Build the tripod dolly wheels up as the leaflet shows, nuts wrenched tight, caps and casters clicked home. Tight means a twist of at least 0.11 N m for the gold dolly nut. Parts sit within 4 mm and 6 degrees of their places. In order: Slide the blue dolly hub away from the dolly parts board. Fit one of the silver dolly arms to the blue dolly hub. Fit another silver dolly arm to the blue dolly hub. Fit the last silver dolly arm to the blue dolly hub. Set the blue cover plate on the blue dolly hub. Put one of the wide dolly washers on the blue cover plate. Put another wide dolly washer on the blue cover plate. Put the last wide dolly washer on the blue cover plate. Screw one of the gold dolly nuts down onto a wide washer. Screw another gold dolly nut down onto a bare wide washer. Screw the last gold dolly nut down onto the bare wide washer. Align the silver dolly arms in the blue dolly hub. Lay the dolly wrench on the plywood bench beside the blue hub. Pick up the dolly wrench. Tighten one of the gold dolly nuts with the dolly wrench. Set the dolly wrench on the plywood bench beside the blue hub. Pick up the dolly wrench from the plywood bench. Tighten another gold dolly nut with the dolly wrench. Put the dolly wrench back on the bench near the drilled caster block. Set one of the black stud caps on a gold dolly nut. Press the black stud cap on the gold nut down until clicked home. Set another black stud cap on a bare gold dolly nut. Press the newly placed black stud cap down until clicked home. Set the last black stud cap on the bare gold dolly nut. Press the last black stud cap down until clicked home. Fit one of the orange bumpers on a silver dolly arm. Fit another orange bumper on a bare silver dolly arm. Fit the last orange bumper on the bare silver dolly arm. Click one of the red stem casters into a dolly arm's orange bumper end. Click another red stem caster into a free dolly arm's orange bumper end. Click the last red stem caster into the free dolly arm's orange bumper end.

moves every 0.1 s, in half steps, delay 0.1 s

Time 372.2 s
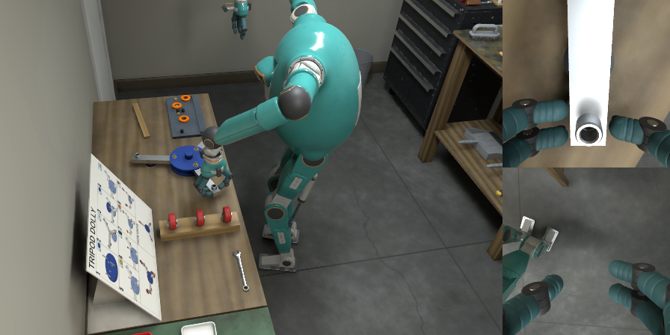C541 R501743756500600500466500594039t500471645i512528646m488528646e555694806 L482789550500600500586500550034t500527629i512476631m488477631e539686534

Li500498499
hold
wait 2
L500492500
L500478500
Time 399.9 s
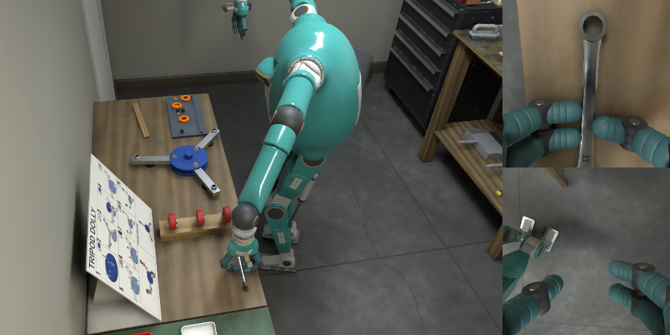C541 R501743756500600500466500594039t500471645i512528646m488528646e555694806 L507794472499600500402499481007t500513629i512489630m488489630e535701531

L500494500i500502499
L500488500m500503499
L498478499i500502499
L500474500t500497499i500503499m500503498
L500480500t500496498m500504498
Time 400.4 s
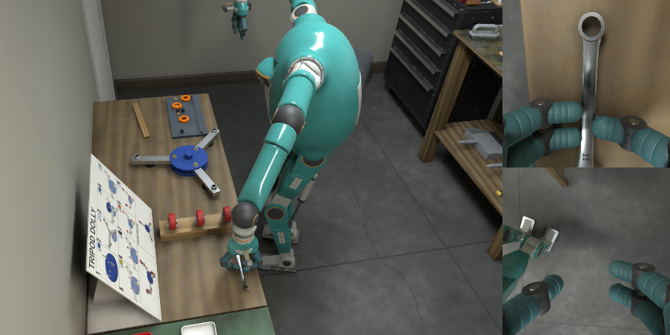C541 R501743756500600500466500594039t500471645i512528646m488528646e555694806 L507791472499600500402500481007t500513629i512489630m488490631e536699531

Li500504499
Lt500495498i500504498m500505498
Lt500494497
L500498500i500505497m500506497
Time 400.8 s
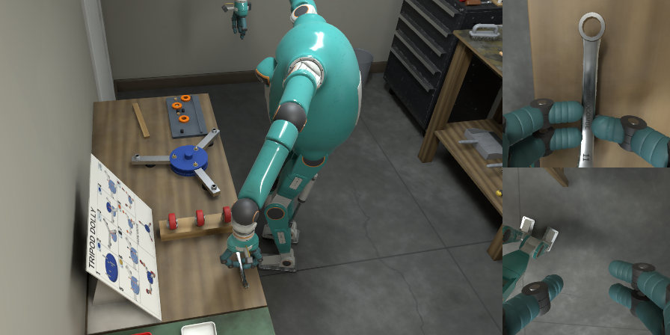C541 R501743756500600500466500594039t500471645i512528646m488528646e555694806 L507789472499600500402499481006t500513629i512490631m488490631e537698532

L500484500
L500466500
L500450500
L500440500
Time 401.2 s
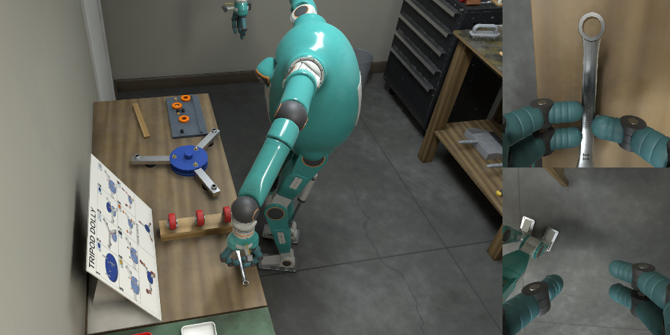C541 R501743756500600500466500594039t500471645i512528646m488528646e555694806 L507785472499600500402499481006t500513629i512490631m488490631e538696532

L501436498
L500436500
L500438500501500498500
L500438500
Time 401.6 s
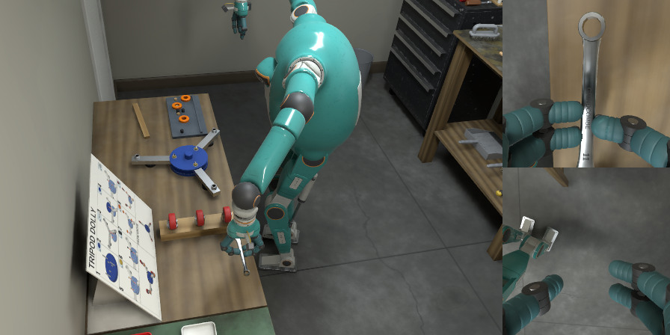C541 R501743756500600500466500594039t500471645i512528646m488528646e555694806 L507772472499600500402499481006t500513629i512490631m488490631e542689533

L500436500
L500440500
L501448498
L500462500
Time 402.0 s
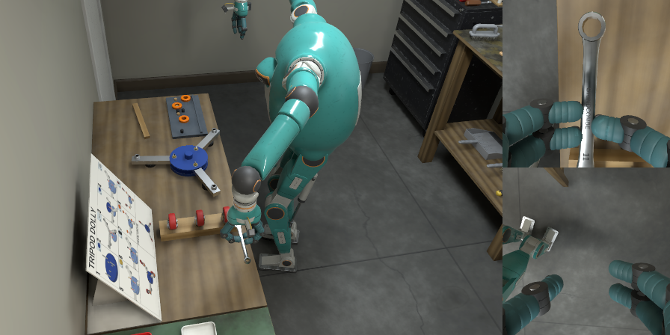C541 R501743756500600500466500594039t500471645i512528646m488528646e555694806 L507759472500600500402500481006t500513629i512490631m488490631e544685534

L498480499
hold
hold
L500500500
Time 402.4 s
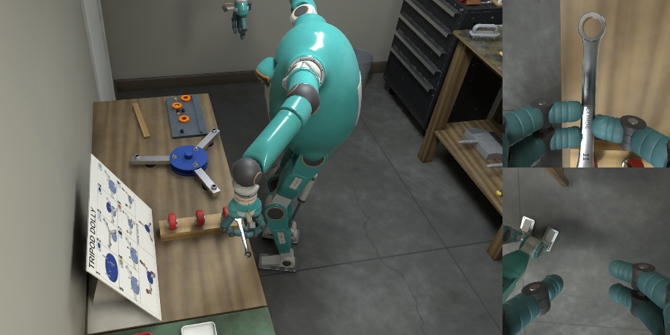C541 R501743756500600500466500594039t500471645i512528646m488528646e555694806 L507754472500600500402500480006t500513629i512490631m488490631e545684534

hold
L498502503
L490506510500504500500
L478510518500510500500
L465516529500514500500
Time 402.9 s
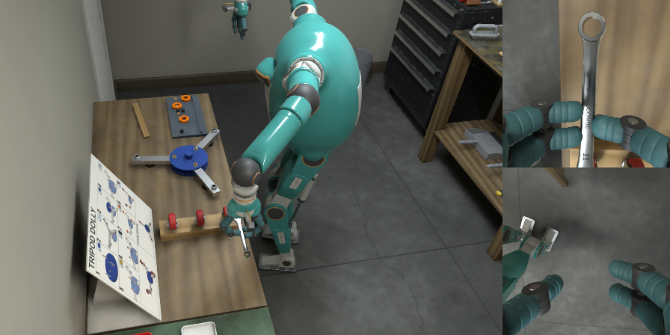C541 R501743756500600500466500594039t500471645i512528646m488528646e555694806 L506754473500600500402500482006t500513629i512490631m488490631e545684535

L452522541500520500500
L436526556500528500500
L418528576500538500500
L402530599500546500500
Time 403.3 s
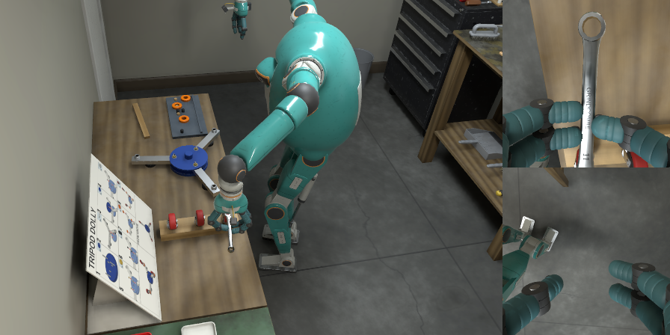C541 R501743756500600500466500594039t500471645i512528646m488528646e555694806 L496759481500600500400500497006t500513629i512490631m488490631e544684535

L386528627502558501500
L374524658502572501500
L374516691500586503500
L380506721500602503500e429536506
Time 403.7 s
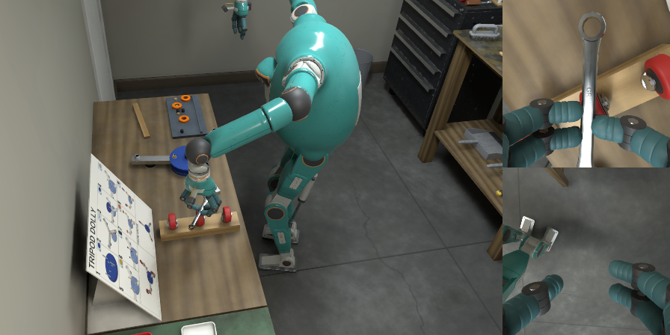C541 R501743756500600500466500594039t500471645i512528646m488528646e555694806 L472765508501600500408501539006t500513629i512490631m488490631e538688534

L400494742502616501500e411534517
L418486764500634500500e393534530
L454490744499632502500
L481484700502616501500
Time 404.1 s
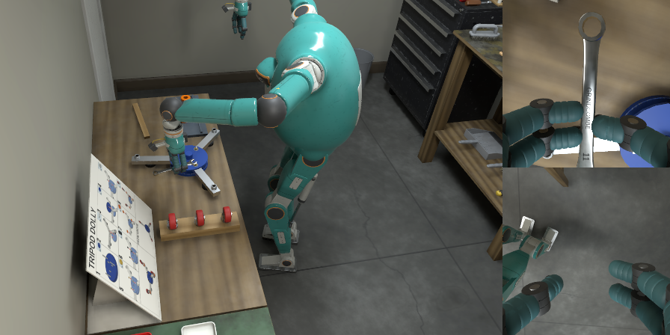C541 R501743755500600500466500594039t500471645i512528646m488528646e555694806 L450765558501600500468501595006t500513629i512490631m488490631e520695538

L494478668503602500500
L498472636503586500500e429528546
L499470616503572500500e439526546
L502472595501560498500e448518543
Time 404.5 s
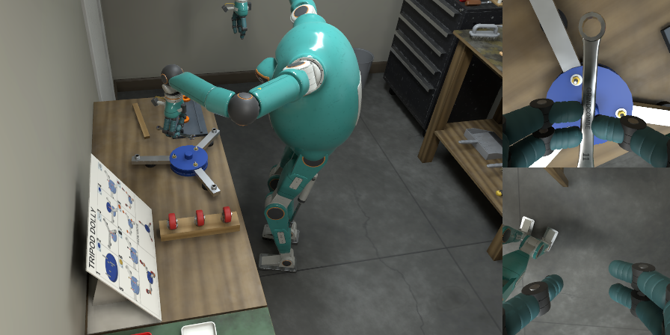C541 R501743756500600500466500594039t500471645i512528646m488528646e555694806 L447762592500600499537501593006t500513629i512490631m488490631e502701547

L502474578502550501500e456512540
L504480559500538500500
L504482541500526500500
L502488524501514498500
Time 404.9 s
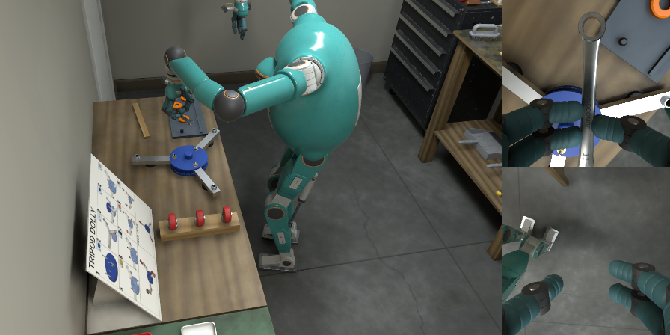C541 R501743756500600500466500594039t500471645i512528646m488528646e555694806 L447755613500600500574501567006t500513629i512490631m488490631e492704555

L500496510501506498500
hold
hold
L500516500
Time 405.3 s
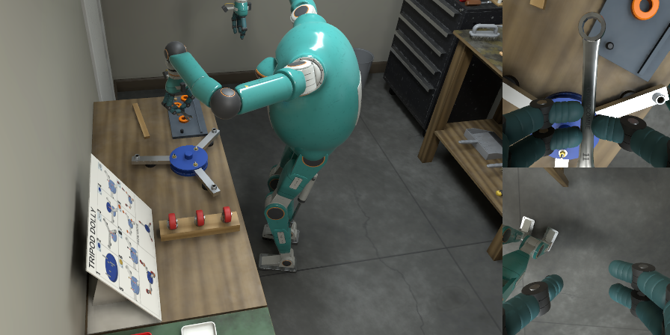C541 R501743756500600500466500594039t500471645i512528646m488528646e555694806 L447754617500600500579500561006t500513629i512490631m488490631e491704557

L500534500499500502500
L500552500496500505500
L501564498498498506500
L503572500498498506500
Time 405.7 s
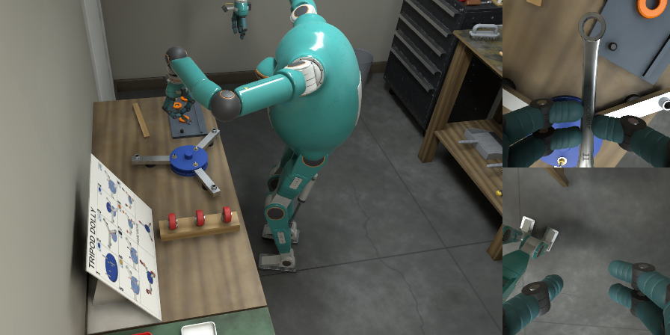C541 R501743756500600500466500594039t500471645i512528646m488528646e555694806 L447760617499600499579502561006t500513629i512490631m488490631e491707557

L500572500498500506500
L500572500496500505500
L502568501496500505500
L502554501
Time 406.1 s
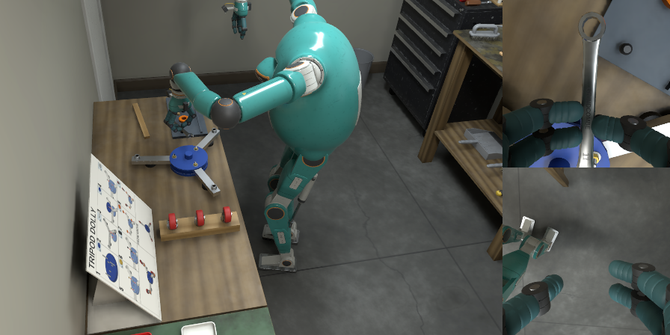C541 R501743756500600500466500594039t500471645i512528646m488528646e555694806 L447776616495600497578506562006t500513629i512490631m488490631e491714557

L500538500499500504500t500495498i500506497m500507496
L500520500
hold
L500500500
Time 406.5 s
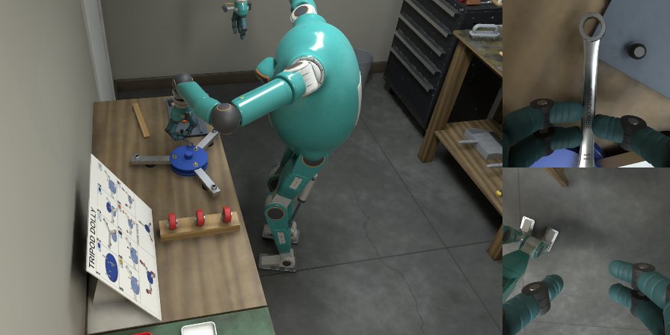C541 R501743756500600500466500594039t500471645i512528646m488528646e555694806 L447785616492600495578509562006t500513630i512490630m488490631e491718557

hold
L498498499501500498500
L499498494506494492500
L499500489510490487500
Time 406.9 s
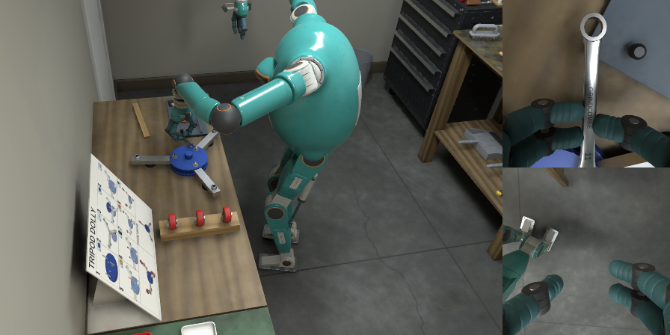C541 R501743756500600500466500594039t500471645i512528646m488528646e555694806 L447785616493600496578508562006t500514631i512490630m488491631e491718557

L500500487510490487500
L500500490509492489500
L506500492505494494500
L511502493t500493496m500505497
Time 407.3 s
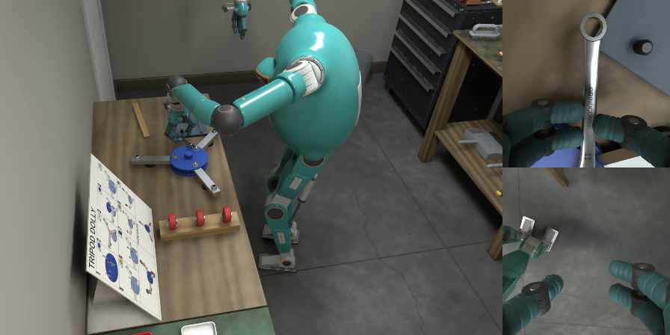C541 R501743756500600500466500594039t500471645i512528646m488528646e555694806 L447785614501600502574497567006t500514631i512491630m488491631e492718555

L511500493
L509500495
L509500495
L509500495
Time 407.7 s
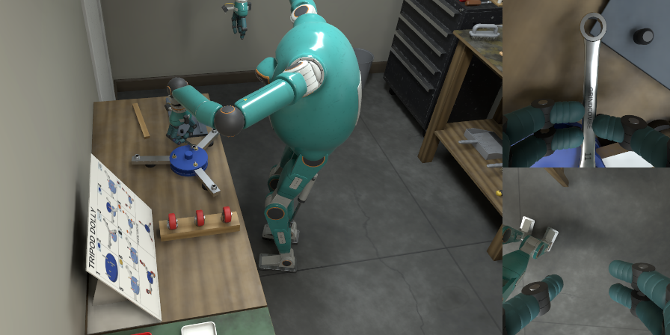C541 R501743756500600500466500594039t500471645i512528646m488528646e555694806 L450785613502600503573496568006t500513631i512490630m488491631e494718554

L509500495
hold
hold
L506500502500512497500
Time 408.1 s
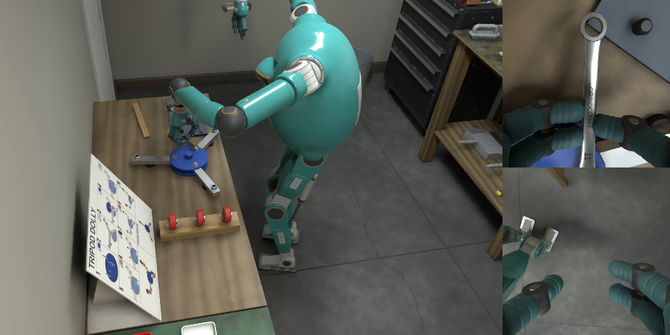C541 R501743756500600500466500594039t500471645i512528646m488528646e555694806 L451785612502600503573497568006t500513631i512490630m488491631e495717552

L511500509501524498500
L514500508500530500500
L515500509500530500500
L517500508500530500500
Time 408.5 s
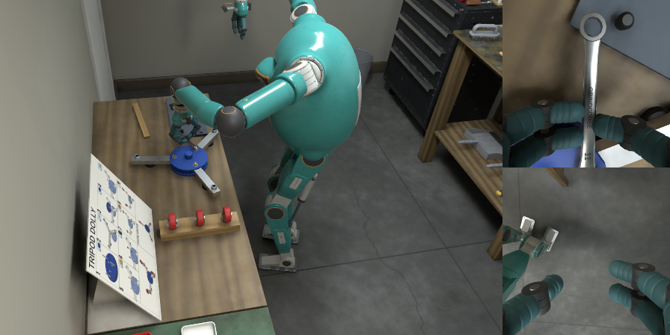C541 R500743756500600500466500594039t500471645i512528646m488528646e555694806 L453785614503600503582496557006t500513631i512490630m488491631e495717553

L515500507500528500500
L510500503500518500500
hold
hold
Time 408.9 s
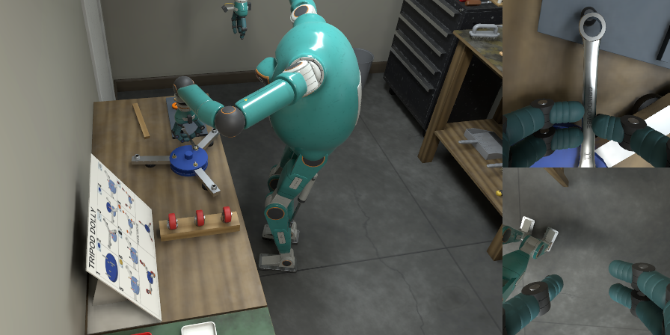C541 R500743756500600500466500594039t500471645i512528646m488528646e555694806 L455785615503600502591496541006t500513631i512490630m488491631e494718553

L506502499500508500500
L509500502500514500500
L512500501498516499500
L512500501498516499500
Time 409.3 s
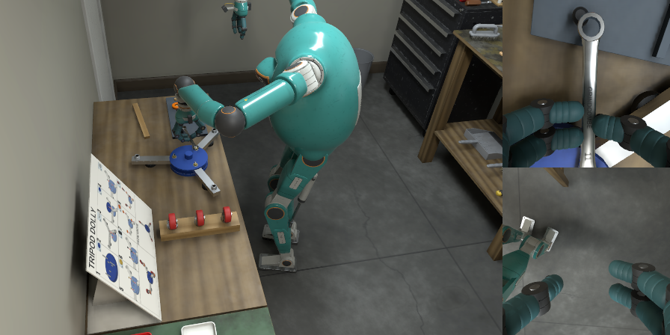C541 R500743756500600500466500594039t500471645i512528646m488528646e555694806 L456785616503600502593496536006t500513631i512490631m488491631e494718553

L509500502500512500500
L506500499t500493495i500505498
hold
hold
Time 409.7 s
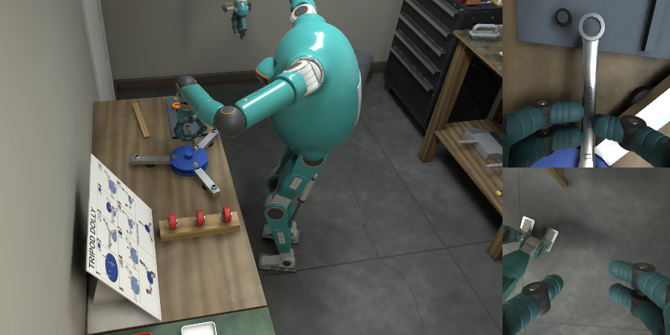C541 R500743756500600500466500594039t500471645i512528646m488528646e555694806 L457785616503600502596497528006t500513631i512490631m488491631e494718553

L506500499498506499500
L510500500498514499500
L512500501500518500500
L512500501501518498500
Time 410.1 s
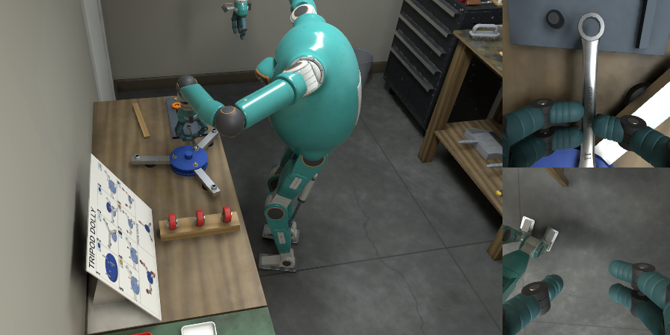C541 R500743756500600500466500594039t500471645i512528646m488528646e555694806 L458785616503600501597497522006t500513631i512490631m488491631e494718553

L510500500
hold
L504500498
Li500505497m500504498
hold
L500500497500494500500
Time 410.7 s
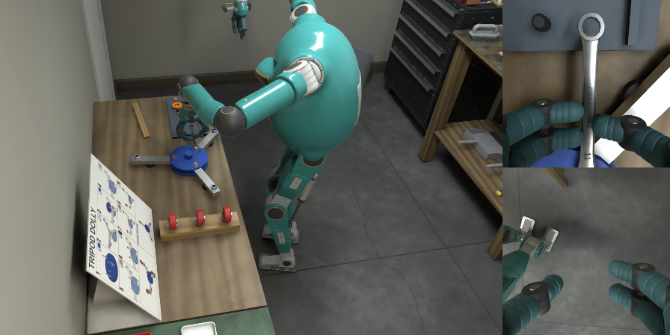C541 R500743756500600500466500594039t500471645i512528646m488528646e555694806 L459785617504600501599496516006t500513631i512490631m488490631e494718553

L495500496500488500500
L494500501500490500500
L494500508
L493500515
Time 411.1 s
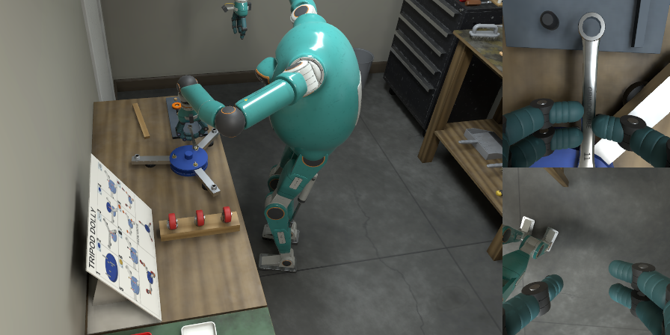C541 R501743756500600500466500594039t500471645i512528646m488528646e555694806 L458785617504600501598496522006t500513630i512490631m488490631e494718553

L492500517
L495498513
hold
hold
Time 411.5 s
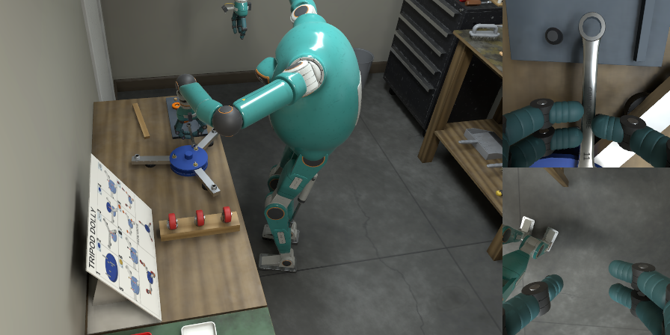C541 R500743756500600500466500594039t500471645i512528646m488528646e555694806 L457785619504600501597496522006t500513630i512490631m488490631e492719555

hold
L500488500
L497472498500498500500
L486456492500494500500
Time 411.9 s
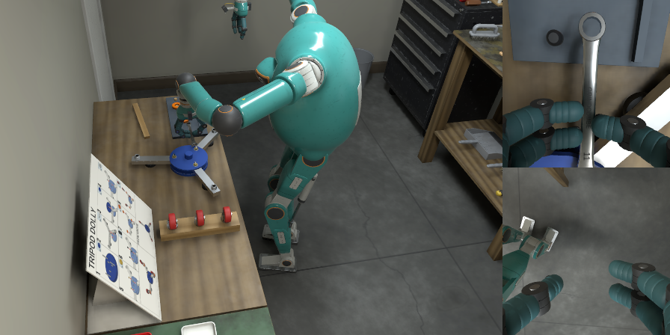C541 R501743756500600500466500594039t500471645i512528646m488528646e555694806 L457783620504600502597496522006t500513630i512490631m488490631e492718556

L472454483499488502500
L448466472499480502500
L427486461499472502500
L418500456499470502500
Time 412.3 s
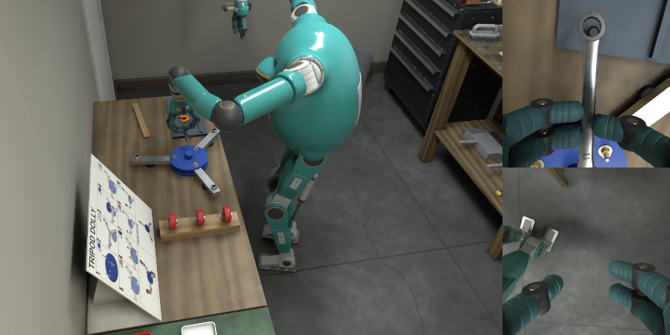C541 R501743756500600500466500594039t500471645i512528646m488528646e555694806 L448775615503600501594497533006t500513630i512490631m488490631e492714555

L419508457498470503500
L434526464498474503500t500493494
L453542473498482503500
L474544485499490502500
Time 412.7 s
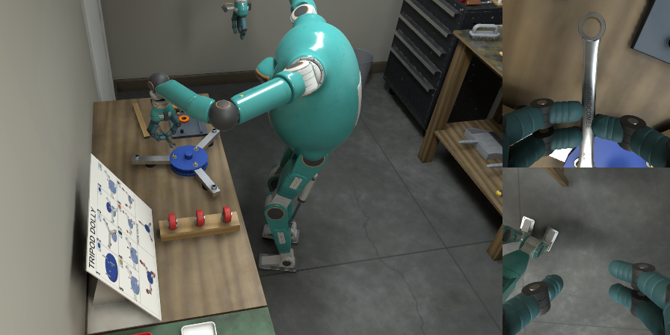C541 R501743756500600500466500594039t500471645i512528646m488528646e555694806 L433779606501600501585499552006t500513630i512490631m488490631e489716559

L490534497
L498518499
hold
hold
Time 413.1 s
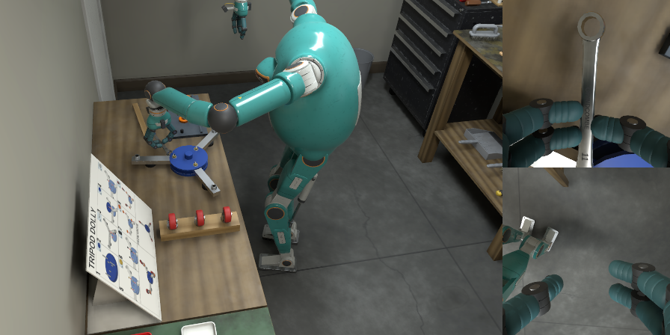C541 R501743756500600500466500594039t500471645i512528646m488528646e555694806 L430785605501600500584499554006t500512629i512489631m488489631e488719560

hold
L500484500
L500468500
L500448490499496502500t500494498m500506497
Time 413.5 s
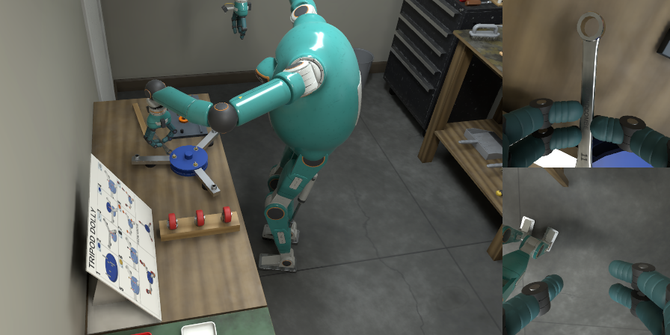C541 R500743756500600500466500594039t500471645i512528646m488528646e555694806 L430783605500600500584499554006t500512628i512489631m488489632e489719560

L500442474496490502500
L497456445494482505500
L497480416491472505500
L497494404489468507500e533478465
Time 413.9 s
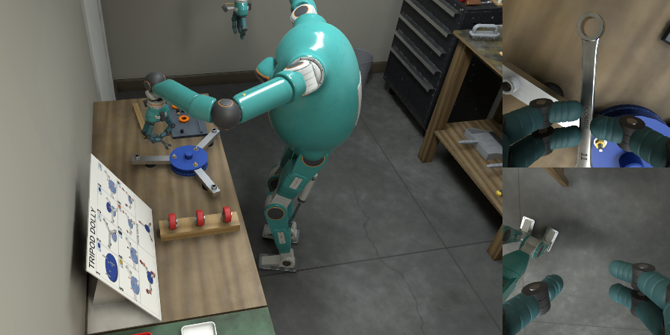C541 R501743756500600500466500594039t500471645i512528646m488528646e555694806 L430773596498600497578504562006t500512629i512489631m488489632e491713557

L495498402488466509500e533480467
L495500402490466510500e533484470
L495506405490468510500
L496526414490472510500t500495498i500507496m500507496
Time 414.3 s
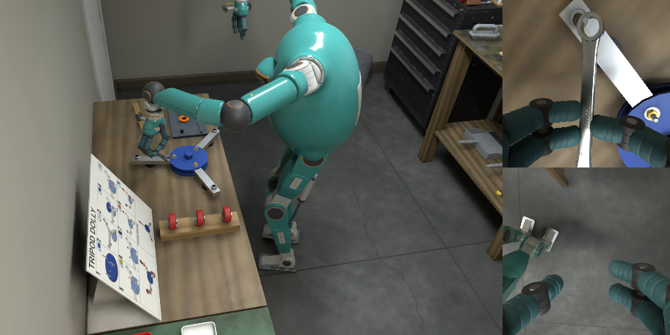C541 R501743756500600500466500594039t500471645i512528646m488528646e555694806 L429772575493599488560513579006t500512629i512489631m488489632e498709549

L498550425491476508500
L499560453495484506500
L499558482
L500550497499498502500
